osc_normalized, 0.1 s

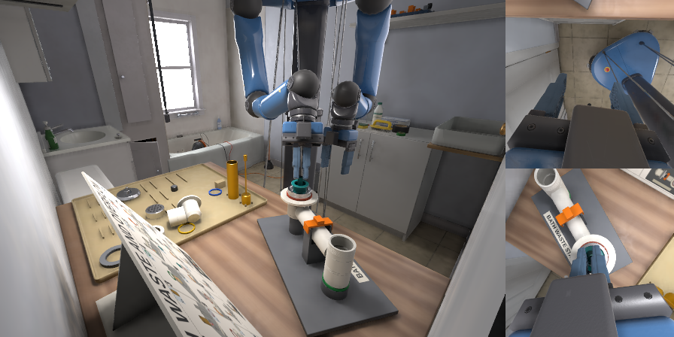R 532 71 1031, 49 9 -87, 19 -98 0, 10. L 308 154 971, 11 -3 -99, -64 -77 -5, 70. Base. Camera 1064 120 1268, -88 -28 -39, -30 95 -1

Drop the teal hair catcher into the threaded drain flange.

[-0.002, -0.004, -0.032, 0.000, 0.000, 0.000, 1.00, 0.000, 0.000, 0.000, 0.000, 0.000, 0.000, -0.49, 0.000, 0.000, 0.000]
